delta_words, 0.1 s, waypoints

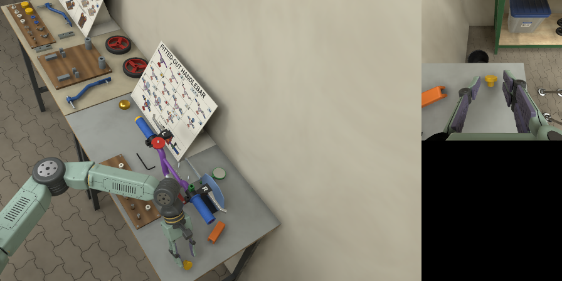R 82 1199 463, 31 83 -47, -83 0 -56, 45. Base. Camera 1263, 11 78 62, 99 -14 0

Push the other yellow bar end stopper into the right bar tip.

R right 6 up 2 near 4 tipaway 8 tipleft 5 open 5 B500500500
